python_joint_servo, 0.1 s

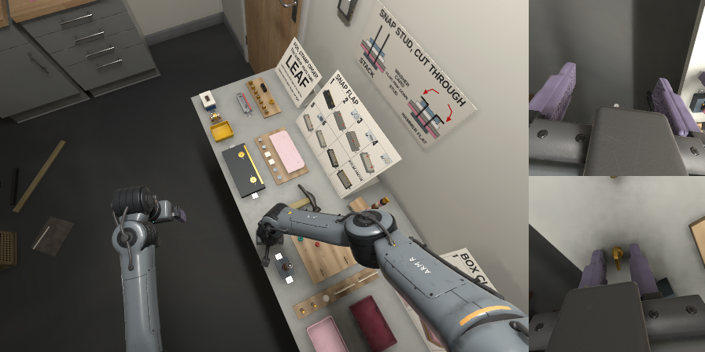R joints 39 4 -104 47 -42 -25 138, 337 -50 25, 0 0 -100, -16 -99 0, 30. L joints -2 0 3 102 -2 -100 -1, 420 260 264, 0 0 -100, 0 -100 0, 94. Torso joints 756. Base. Camera 215 -9 1043, 36 -6 -93, -17 -99 0
right.servo_j([0.686, 0.069, -1.821, 0.820, -0.728, -0.436, 2.402])
right.gripper.move(0.030)
left.servo_j([-0.035, -0.009, 0.050, 1.786, -0.040, -1.751, -0.011])
left.gripper.move(0.094)
torso.move(0.756)
base.move(0.000, 0.000, 0.000)

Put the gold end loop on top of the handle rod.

right.servo_j([0.683, 0.067, -1.822, 0.811, -0.722, -0.433, 2.398])
